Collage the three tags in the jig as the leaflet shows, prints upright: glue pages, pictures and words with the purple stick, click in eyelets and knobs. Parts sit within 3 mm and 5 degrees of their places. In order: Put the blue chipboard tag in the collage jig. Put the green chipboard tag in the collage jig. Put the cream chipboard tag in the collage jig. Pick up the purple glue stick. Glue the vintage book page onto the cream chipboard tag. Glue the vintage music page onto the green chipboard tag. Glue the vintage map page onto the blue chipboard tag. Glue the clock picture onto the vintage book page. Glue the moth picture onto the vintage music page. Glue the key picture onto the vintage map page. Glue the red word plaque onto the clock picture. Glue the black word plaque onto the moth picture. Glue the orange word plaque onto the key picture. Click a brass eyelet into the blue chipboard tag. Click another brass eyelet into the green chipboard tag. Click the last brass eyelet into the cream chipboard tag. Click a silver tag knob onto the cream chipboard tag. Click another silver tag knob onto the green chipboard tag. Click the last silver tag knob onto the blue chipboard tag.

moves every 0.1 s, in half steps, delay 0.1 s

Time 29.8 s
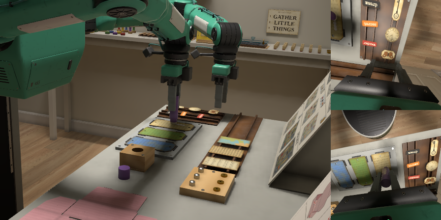C516 R508583541501600500534500594023e477499457 L548587567500600500534500594061e518523655

R467504495
R478504482
R485504471
R489504472
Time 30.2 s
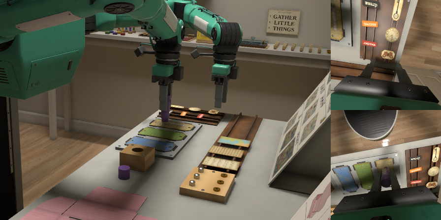C516 R504583539500600500534500594023e476498455 L548587568500600500534500594061e518523655

R508504477
R526504482
R535504483
R537504483
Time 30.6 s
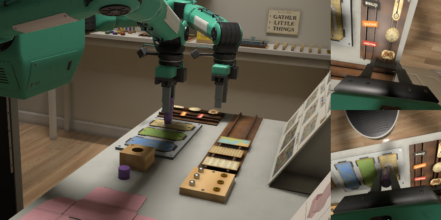C516 R509583534500600500534500594023e475499452 L548587568500600500534500594061e518523655

R537504483
R533504484
R520504490
R506504494
